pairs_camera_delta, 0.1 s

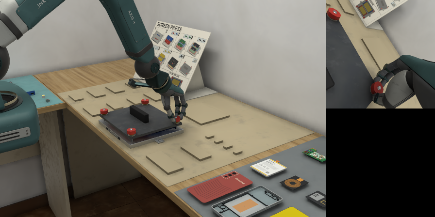R 42 30 1333, 13 94 31, 65 -32 69, 18, tips 9 30 123, 25 63 125, 7 64 124. Base. Camera 568, -3 -93 -36

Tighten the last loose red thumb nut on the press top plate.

position x=+2 y=+1 z=-2 rotation rx=+13.5 ry=+15.8 rz=+17.1 grip=-16 thumb thumb_x=+11 thumb_y=+22 thumb_z=-6 index index_x=-3 index_y=-11 index_z=-4 middle middle_x=-1 middle_y=-11 middle_z=-4
